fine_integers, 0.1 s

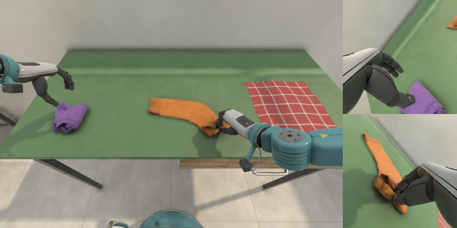R 437 -175 826, 29 13 -95, 86 39 31, 2, tips 15 42 125, 22 56 127, 4 61 125. L 499 344 933, 0 0 -100, -97 25 0, 55, tips 15 -12 125, 21 -82 125, 4 -82 125. Base. Head 0 54. Camera 168 0 1286, 58 0 -81, 0 -100 0
43733,-17467,82568,15935,24713,3966,159,1503,4229,12524,2155,5648,12650,386,6128,12540,49919,34440,93301,19182,-24866,82,5498,1519,-1160,12467,2113,-8159,12516,370,-8158,12503,0,0,0,-3,9479

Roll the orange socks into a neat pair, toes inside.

44238,-17131,84415,15288,26171,2464,0,1803,6629,11424,1955,3648,11850,486,5228,12240,49919,34430,93278,19183,-24867,73,5499,1525,-1170,12469,2124,-8224,12484,367,-8153,12507,5,12,0,-7,9478
